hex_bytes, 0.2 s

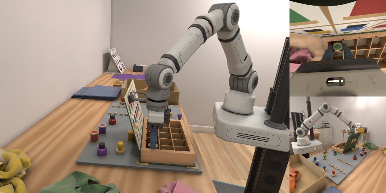R 51 337 599, 0 100 0, 4 0 100, 36. Camera 402, 2 29 96, 100 -7 0

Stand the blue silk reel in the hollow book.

7FF8F97547FE7FF892ABF
